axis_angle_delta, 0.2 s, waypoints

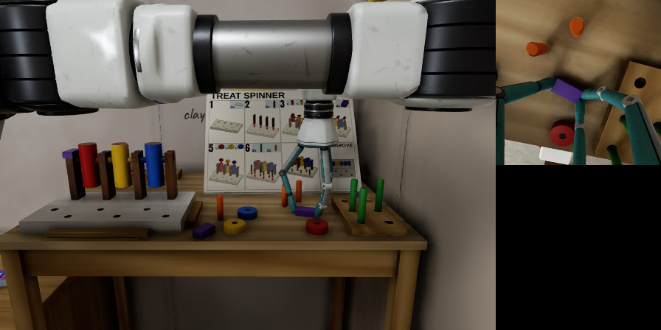R 392 -523 15, 0 0 -100, -20 -98 0, 28, tips 0 -44 200, 6 6 200, -6 6 201. Camera -298 -439 287, 97 9 -24, 9 -100 -1

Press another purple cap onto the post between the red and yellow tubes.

position: 0.0 0.3 2.3; rotation: 0.59 0.52 -0.62 0.7; gripper: 1.3; thumb: 0.0 2.5 -0.4; index: -0.6 -1.9 -0.6; middle: 0.6 -1.9 -0.6
